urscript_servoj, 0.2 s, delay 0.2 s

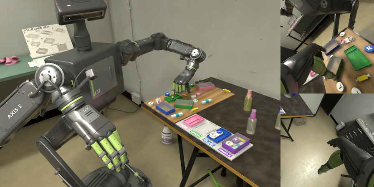R joints 47 75 -12 130 78 -98 43, 380 -327 249, 0 0 -100, 100 0 0, 96, tips 15 -12 123, 21 106 124, 4 106 125, -13 107 122, -28 104 102. L joints 52 87 -59 108 123 -88 -100, 296 360 79, 3 -2 -100, 47 88 0, 67, tips 15 9 124, 15 -103 125, 6 -43 74, -10 -40 66, -22 -39 59. Torso joints 299. Base. Camera 709 -628 620, -51 74 -44, 84 53 -8
servoj([0.8228, 1.3077, -0.2131, 2.2756, 1.3555, -1.7152, 0.7420]) # right
rq_move(0) # right
set_thumb([0.015, -0.012, 0.123]) # right
set_index([0.021, 0.106, 0.124]) # right
set_middle([0.004, 0.106, 0.125]) # right
set_ring([-0.013, 0.107, 0.122]) # right
set_little([-0.028, 0.104, 0.102]) # right
servoj([0.9052, 1.5130, -1.0330, 1.8891, 2.1426, -1.5292, -1.7478]) # left
rq_move(76) # left
set_thumb([0.015, 0.009, 0.124]) # left
set_index([0.015, -0.103, 0.125]) # left
set_middle([0.006, -0.043, 0.074]) # left
set_ring([-0.010, -0.040, 0.066]) # left
set_little([-0.022, -0.039, 0.059]) # left
set_torso([0.299])
set_base([0.000, 0.000, 0.0000])

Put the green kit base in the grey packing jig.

servoj([0.8242, 1.3068, -0.2144, 2.2760, 1.3542, -1.7166, 0.7421]) # right
servoj([0.7962, 1.7528, -1.1387, 1.9299, 2.1961, -1.4561, -2.0240]) # left
set_little([-0.021, -0.040, 0.059]) # left
set_base([0.000, 0.000, -0.0001])
